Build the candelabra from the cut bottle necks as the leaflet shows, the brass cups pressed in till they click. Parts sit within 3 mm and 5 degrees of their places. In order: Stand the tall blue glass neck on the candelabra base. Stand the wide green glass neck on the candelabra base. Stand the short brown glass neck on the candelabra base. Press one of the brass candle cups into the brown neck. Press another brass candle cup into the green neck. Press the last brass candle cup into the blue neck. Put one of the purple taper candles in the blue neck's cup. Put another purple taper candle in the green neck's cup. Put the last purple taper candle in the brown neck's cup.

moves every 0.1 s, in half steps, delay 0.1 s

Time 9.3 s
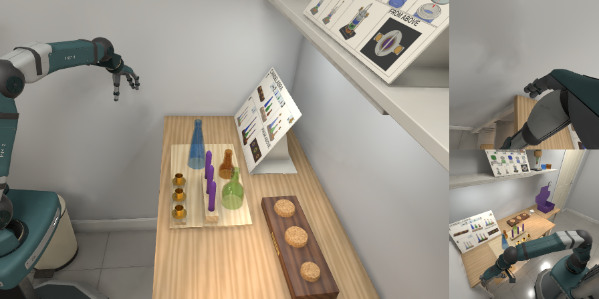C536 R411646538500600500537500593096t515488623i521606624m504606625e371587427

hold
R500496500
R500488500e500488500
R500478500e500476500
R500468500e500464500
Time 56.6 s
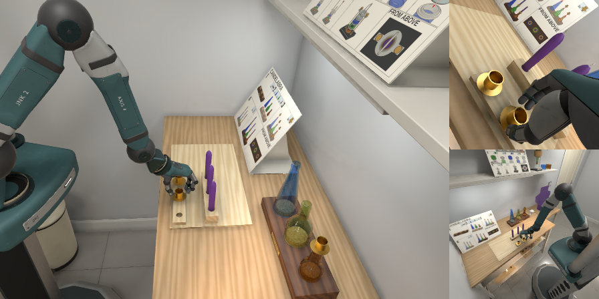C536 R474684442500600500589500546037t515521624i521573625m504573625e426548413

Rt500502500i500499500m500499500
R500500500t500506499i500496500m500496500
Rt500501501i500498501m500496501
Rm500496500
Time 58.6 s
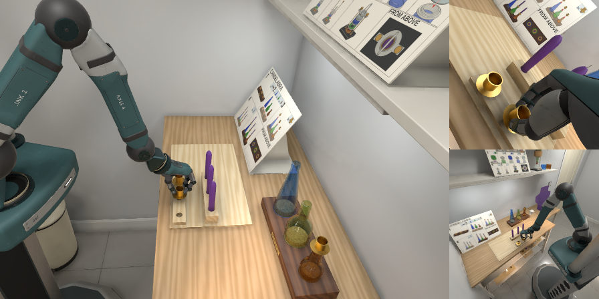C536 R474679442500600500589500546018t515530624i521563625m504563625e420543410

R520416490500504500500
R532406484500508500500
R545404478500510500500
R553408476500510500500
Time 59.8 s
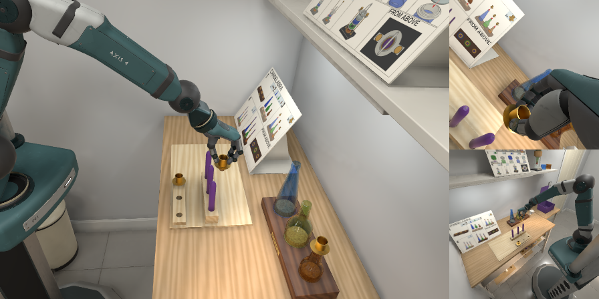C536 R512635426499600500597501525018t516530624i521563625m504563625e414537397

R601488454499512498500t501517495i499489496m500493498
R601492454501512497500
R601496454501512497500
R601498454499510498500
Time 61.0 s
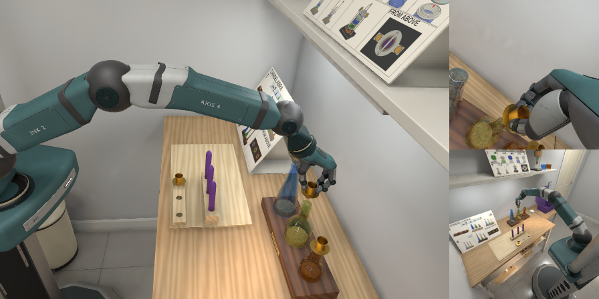C536 R565637404499600500600501507018t515530624i521563625m503563625e450570392

hold
hold
R498512497
R498524497
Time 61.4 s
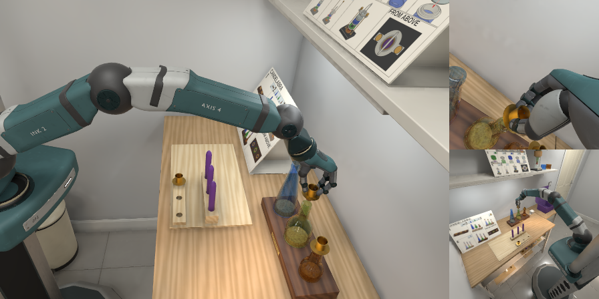C536 R566637404500600500600500507018t515530624i521563625m503563625e450570392

R498532497
R499532498
R500532500
R500532500
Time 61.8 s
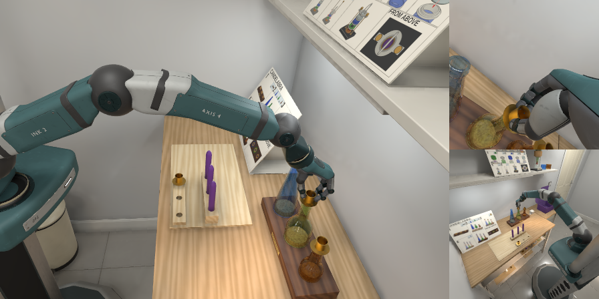C536 R565644403500600500600500507018t515530624i521563625m503563625e451571392

R500532500
R499538498
R501538497
R501530497
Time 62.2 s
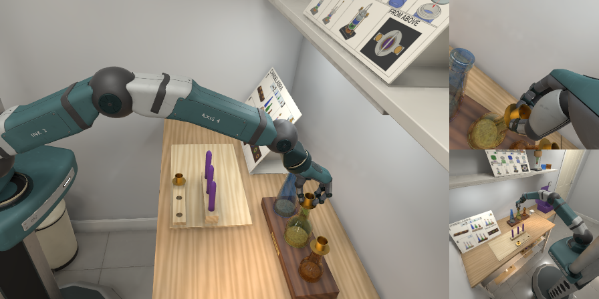C536 R565646404501600500600499507017t516530624i521562624m503562625e451572392

R502520499
R502508499
R501498497
R501490497
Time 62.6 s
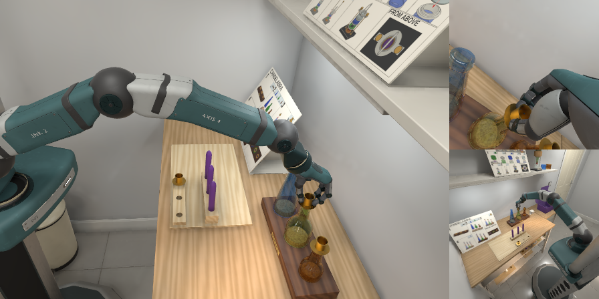C536 R565646404500600500600500507018t516530624i521562624m503562625e451572392

R499490498
R500490500
hold
hold
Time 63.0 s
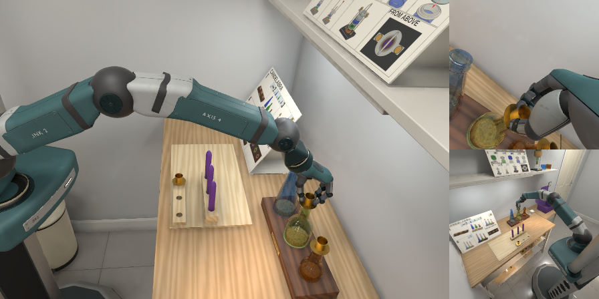C536 R565645403500600500600500506018t516530624i521562625m503562625e451571392

hold
R500502500
R500506500t501513496i500492498m501496498
R499506498t500504499i500497499m500499499
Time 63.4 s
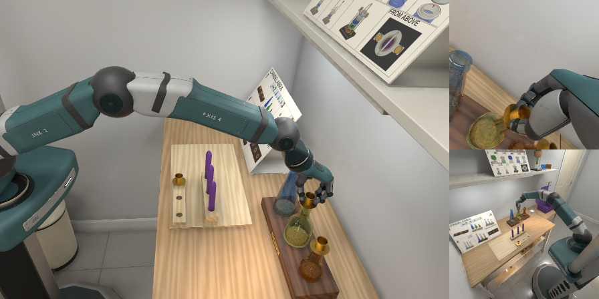C536 R565645403500600500600500506018t516530624i521562625m503562625e451571392

Rt500499500i500501500m500501500
Rt500497500i500503500m500503500
Rt500496500i500505500m500505500
Rm500504500
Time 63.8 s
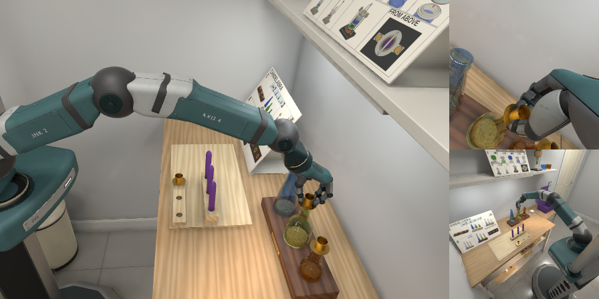C536 R565646403500600500600500506023t516527624i521565625m504565625e451572392

Rt500498500i500501500
Ri499500500m500502500
R500498500t500495500i500505500m500507500
R500484500t500492500i500510500m500509500
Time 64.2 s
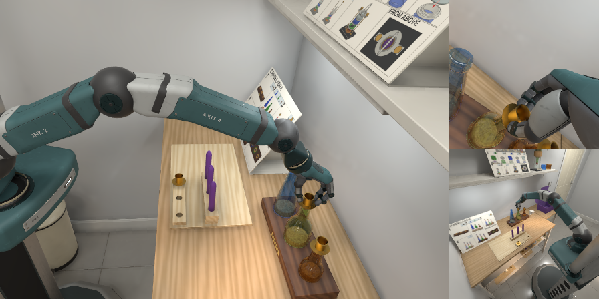C536 R565646403500600500600500506031t516524624i521568625m503570625e451572392

R497466502
R487454509m501504500
R469454518500496500500
R442470532500494500500
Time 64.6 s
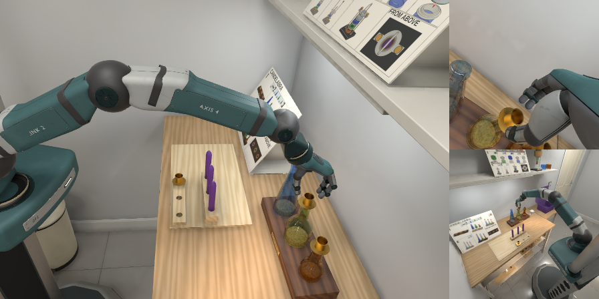C536 R562638405500600500600500507045t515517624i521577625m504577625e448566393

R418484546500492500500
R404496554501490502500
R401504556499488503500
R402510558499488503500
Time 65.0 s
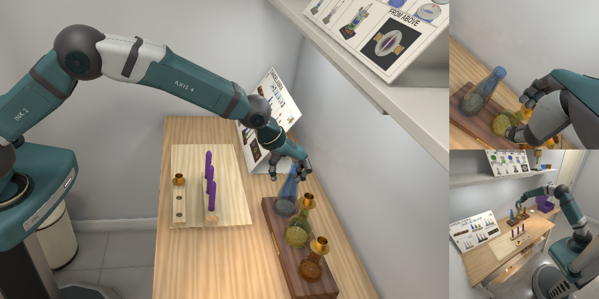C536 R544636415501600500599499514046t515517624i521577625m504577625e435551396

R400510559501488502500
R400510559500486500500
R400512559498484501500
R400514559499484503500
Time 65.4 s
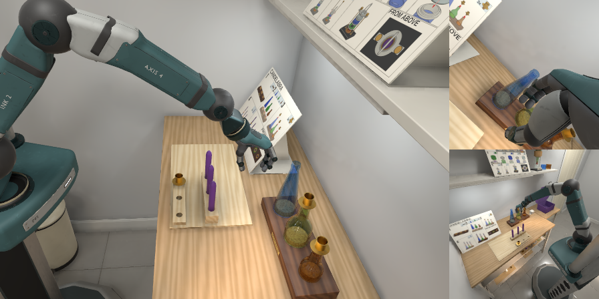C536 R523638427501600500597499524046t515517624i521577625m504577625e422541398

R400514559501486502500
R400516559501484502500
R400518559499482503500
R403524560499482503500
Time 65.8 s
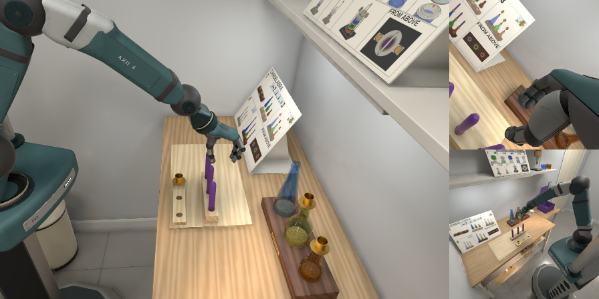C536 R505641437501600500594499534046t515517624i521577625m504577625e413537400

R404532561501482502500
R410544560501480502500
R416556558500480500500
R428570558501482502500
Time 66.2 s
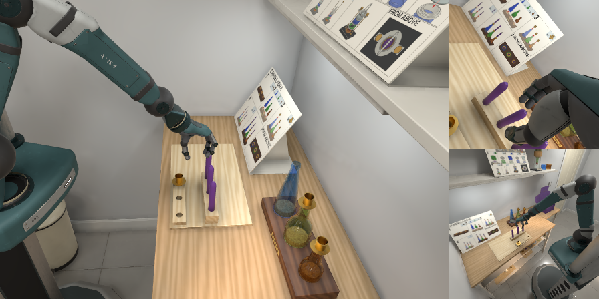C536 R486649448501600500588500547046t515517624i521577625m504577625e406534402

R438582556501484502500
R451590550501486502500
R464590540500488500500
R477574527500492500500
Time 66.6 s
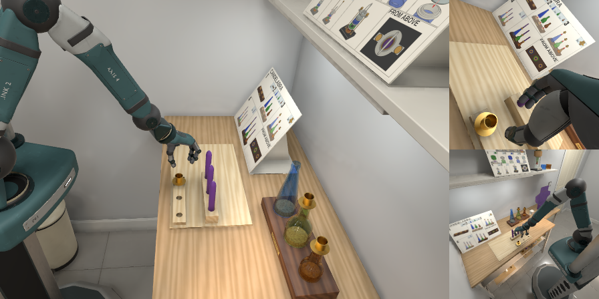C536 R474669459500600500582500557046t515517624i521577625m504577625e414541413

R488552515
R494526506
R497508502
R498500501
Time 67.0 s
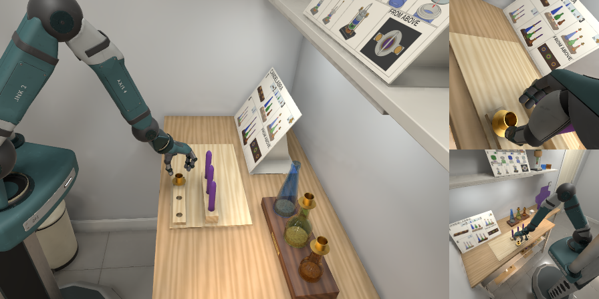C536 R472676461500600500581500558046t515517624i521577625m504577625e418545417

hold
R500504500t500502500i500497500m500497500
R500520500t500506499i500498500m500498499
R497536499t500504500i500497500m500495500
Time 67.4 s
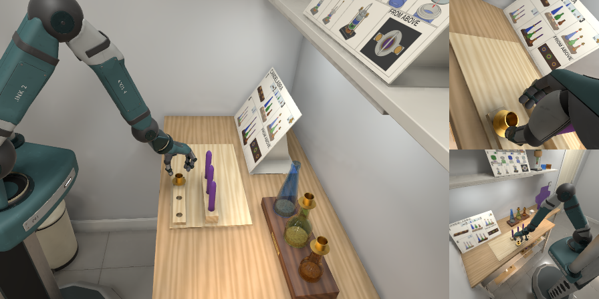C536 R472677461500600500581500558042t515519624i521575625m504576625e419546418

R497540499t500503500i500499500m500499500
R500532500t500508499i500495500m500497500
R500518500t500501500i500499500m500499500
Rt500507499i500495500m500496500
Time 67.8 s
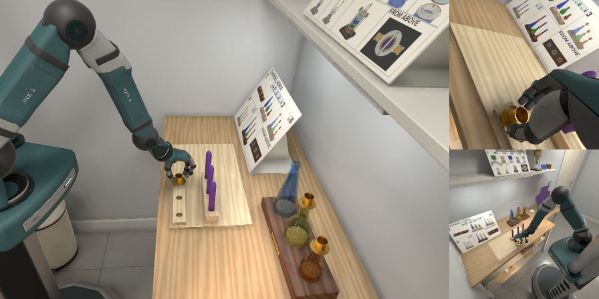C536 R472684461500600500581500558033t516525624i521572625m504573625e423549421

R500500500t500496501i500500501m499500500
Rt500502501i500497500m500495500
Ri500496500m500495500
Rt500504500i500495500
Rt500505500i500496500m500495500
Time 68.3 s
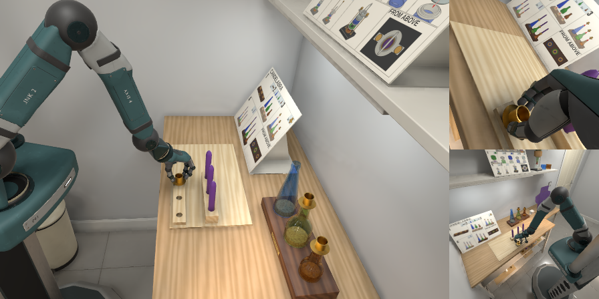C536 R472684461500600500581500558027t516526625i521568625m504567625e423550421

Rt499505500i500495500m500495500
Ri500495500m500495500
Rt500499500i500498500m500501500
Rt501508498i500497499m500498499
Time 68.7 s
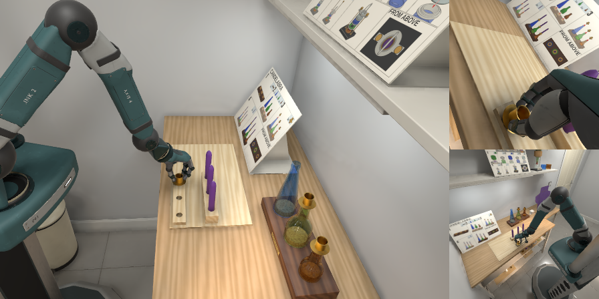C536 R472684461500600500581500558021t515528625i521564626m504564626e423550421

Rt501516495i500493497m500496498
Rt502518495i500492497m500494498
Rt501513496i500493498m500495498
hold
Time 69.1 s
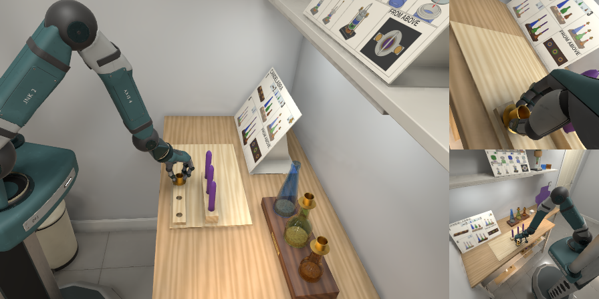C536 R472684461500600500581500558018t515531624i521564625m504564625e423550421

hold
R500478500t501511497
R500456500
R502434496
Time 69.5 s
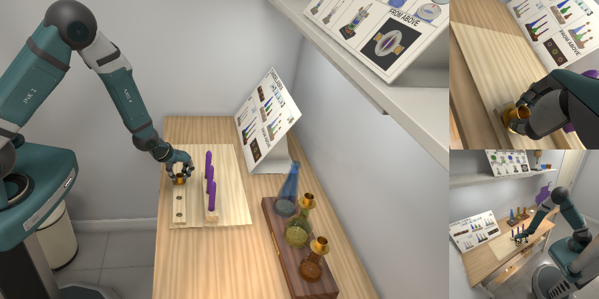C536 R472681461500600500581500558019t515531624i522564625m504564625e421547419

R507424493500502500500
R523412488500506500500t501513496i499492497m501494498
R539402480500508500500
R554400473498512501500t501514496i499491497
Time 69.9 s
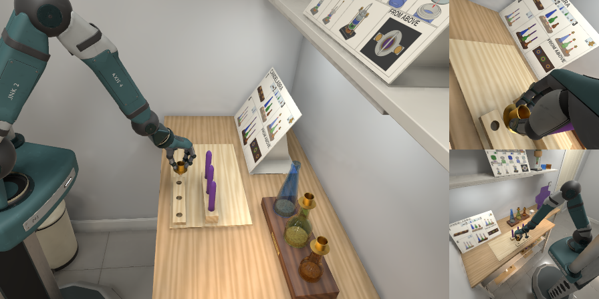C536 R474667460500600500582500557019t515531624i521564625m504564625e413540413

R564406471498512501500
R575416473500514500500t502516495i499491497
R585424474500514500500
R594434473500514500500
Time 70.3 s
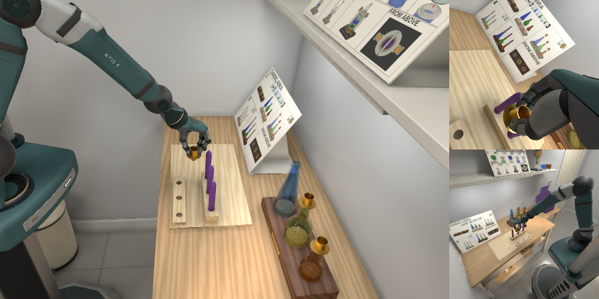C536 R487648454500600500587500549018t515530624i521563625m504564625e407535405

R599442473500514500500
R605450471500514500500
R607456470499512498500t502517495i500490497m500493497
R607464467499512498500
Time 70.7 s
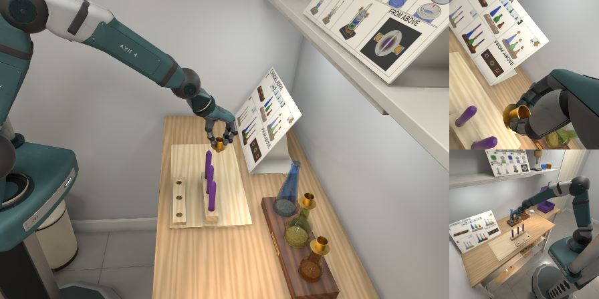C536 R510634449499600500592501539018t516530624i521563625m504564625e415539404

R608468464501512497500
R608470462501512497500
R609470459499512498500
R608472462500512500500
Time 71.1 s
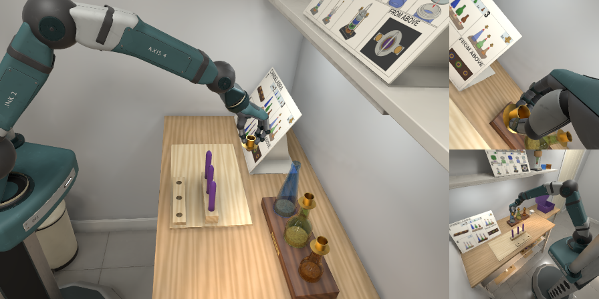C536 R529628443500600500595500532018t516531624i521563625m504564625e425544404

R608474462502512499500
R601480464501510497500
R591490468501508497500
R566508477
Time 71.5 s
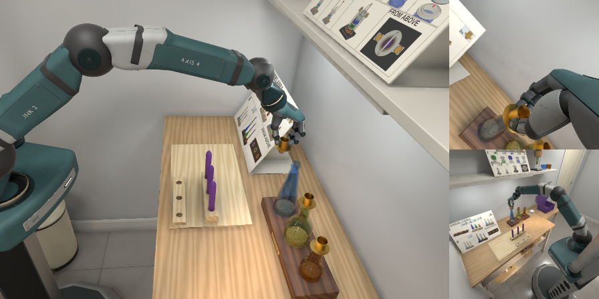C536 R554622435499600500597501523018t516531624i521563625m504564625e443562403

R539520487
R516516495
hold
hold
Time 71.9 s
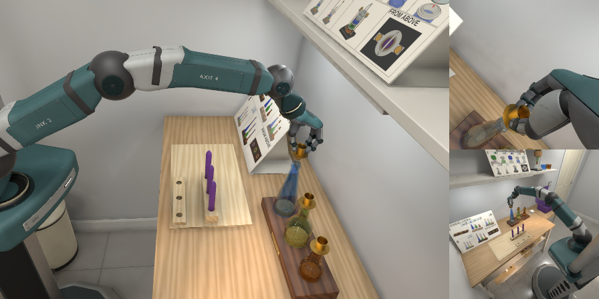C536 R561625432499600500598501522018t516531624i521563625m504564625e447568403

hold
R500498500500500500500
R499500498
R499512498
R498522497
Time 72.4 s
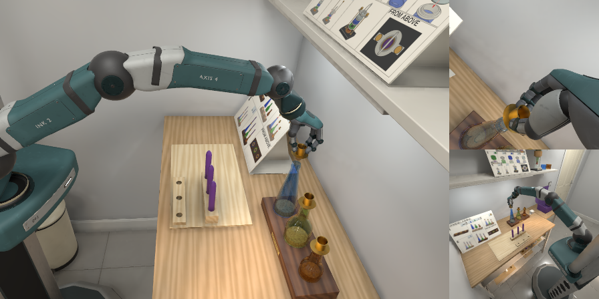C536 R561625432500600500598500522018t516531624i521563625m504564625e447568403

R498530497
R499532498
R498532501
R500532500
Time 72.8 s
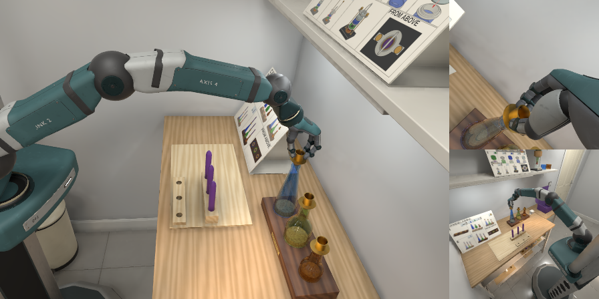C536 R561632432500600500598500522018t516531624i521563625m504564625e448568403

R500530500
R499536498
R502536499
R502528499
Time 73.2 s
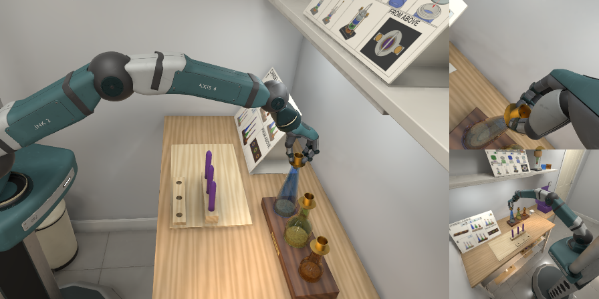C536 R560635432501600500598499522017t517530624i521563624m504562624e448569403

R502518499
R502506499
R502496499
R502488499
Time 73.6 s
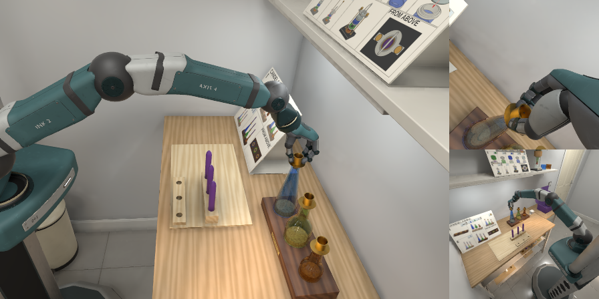C536 R561634432500600500598500522018t517530624i521563625m504563624e448569403

R502488499
R500490500
hold
hold
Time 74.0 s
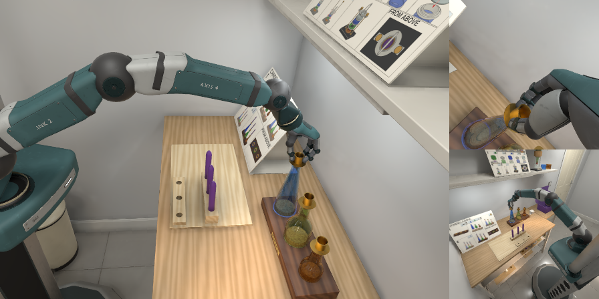C536 R561633432500600500598500522018t517531624i521563625m504563625e448569403

hold
R499500498
R499504498t500513496i499492498m500496499
R499504498t500504499i500497500m500499500
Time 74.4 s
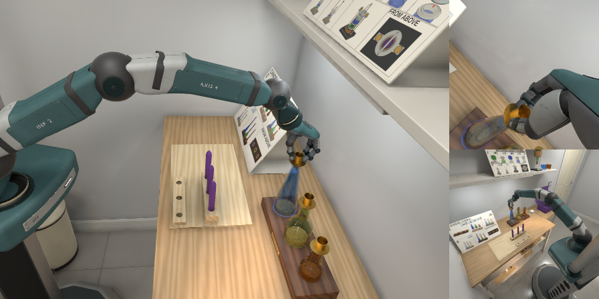C536 R561633432500600500598500522018t517531624i521563625m504563625e448568403

R500502500t500499500i500501500m500501500
Rt500497500i500503500m500503500
Rt500496500i500505500m500504500
hold
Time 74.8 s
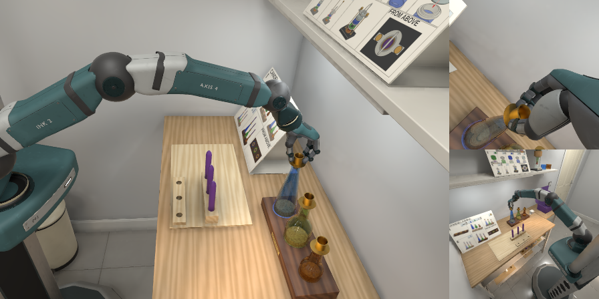C536 R561634432500600500598500522023t517528624i521566625m504565625e448569403

Rt500498500i500501500
hold
R499498498t499494500i500504500m500505500
R499482498t499491500i500508500m500509500
R499466498500502500500i500508500
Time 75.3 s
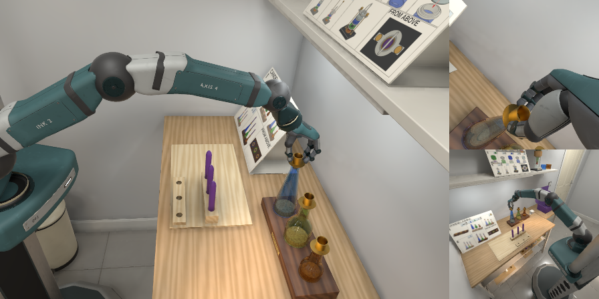C536 R561633432500600500598500522033t516523624i521570625m504570625e448568403

R492456498503504501500
R484458494506510501500
R474470488513518501500
R466482484518526503500
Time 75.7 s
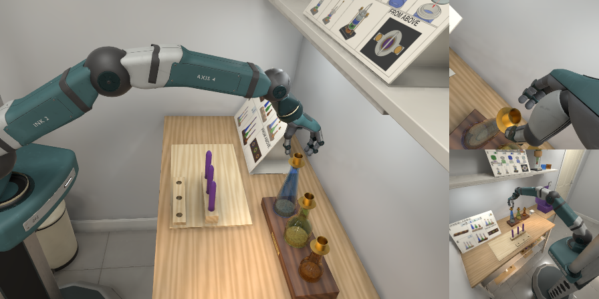C536 R558625431500600503599500517045t515517624i521577625m504577625e444562402

R457494480523530502500
R449504480523532502500
R444512479523532499500
R442516476523530499500
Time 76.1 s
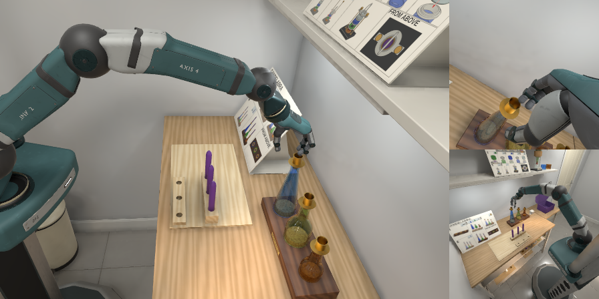C536 R549624428501598519600500495045t515517624i521577625m504577625e434551399

R439522475522530498500
R439526475524530497500
R436530477525528494500
R433534476525528494500
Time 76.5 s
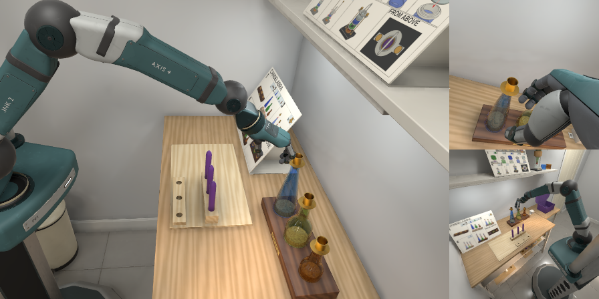C536 R538628424508594533597500476045t515517624i521577625m504577625e426544396

R429538474525526491500
R429542474524526489500
R426546474526524488500
R424548475527524487500
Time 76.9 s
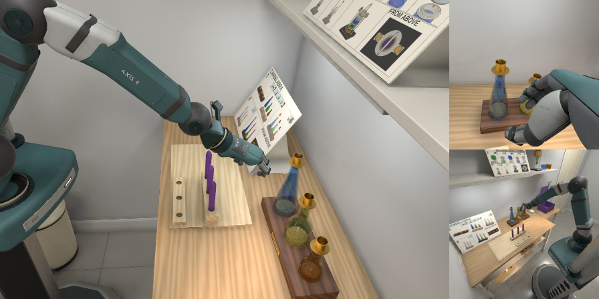C536 R524636419523586546590499457045t515517624i521577625m504577625e417538394

R424550477526522486500
R422556478527520483500
R424564485529518482500
R425570491528516480500
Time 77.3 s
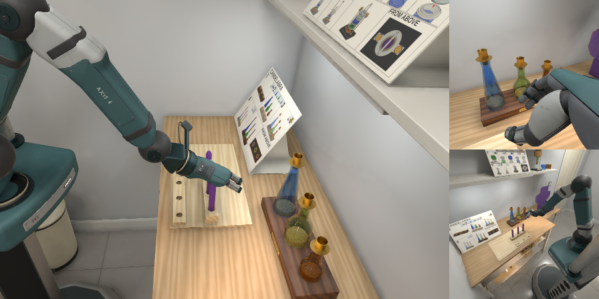C536 R509646415540572557582500443045t516517624i521577625m504577625e415537393

R437576502528510480500
R454576513525506479500
R478562521517500486500
R497544525
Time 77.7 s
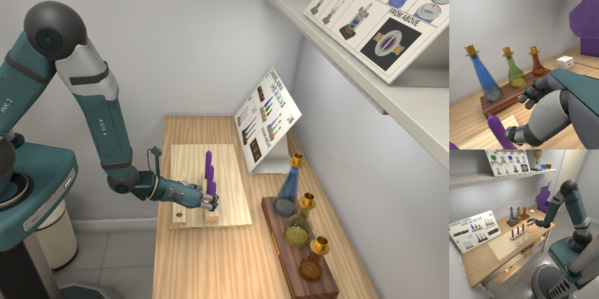C536 R495661415555552566577500436045t516517624i521577625m504577625e434551397

R504522517502496499500
hold
R501500502
hold
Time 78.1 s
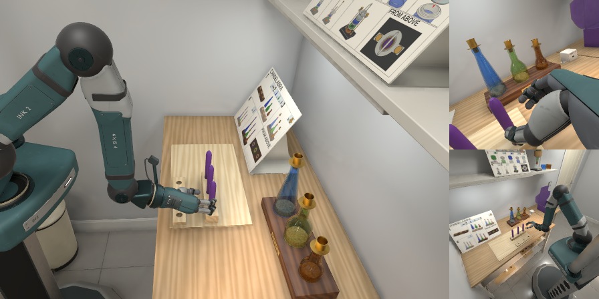C536 R496665418554550568578500437045t516517624i521577625m504577625e437554398

R502500503t500502500
R508506512500498500500t500508499i500496499m501498499
R515514519500496500500t500505500i500495500m501495500
R519518526500494500500t500504500i500498500m500498500
